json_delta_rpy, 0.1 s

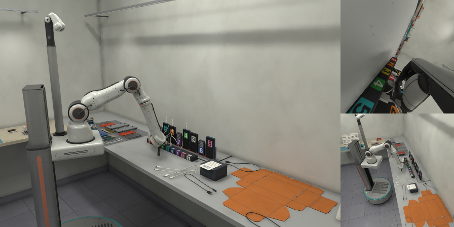R 668 237 854, 78 58 -23, -60 80 1, 0, tips 23 58 155, 26 75 157, 9 64 89, -14 61 79, -32 59 72. Base. Camera 18 -1691 1538, 34 91 -24, 94 -35 -1

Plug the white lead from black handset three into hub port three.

{"arm": {"position": {"x": -1.6, "y": -1.3, "z": -2.4}, "rotation": {"roll": -0.1, "pitch": 0.2, "yaw": -0.4}}}
